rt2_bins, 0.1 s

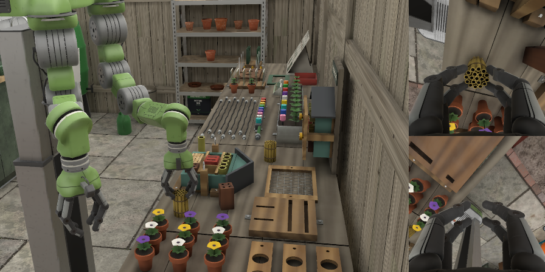R 293 -573 208, 1 1 -100, -71 -70 -1, 20, tips 19 -18 147, 18 18 147, -18 18 146, -18 -18 147. L 414 -151 83, 0 0 -100, 97 26 0, 32, tips 19 24 146, 18 -25 146, -18 -24 146, -18 24 146. Base. Camera 753 -1432 771, -18 92 -35, 98 18 -3

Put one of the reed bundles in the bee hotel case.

0 128 128 128 128 128 128 214 128 128 128 128 128 128 128 128 128 128 128 128 128 128 130 128 128 128 220 128 128 128 128 128 128 128 128 128 128 128 128 128 128 128
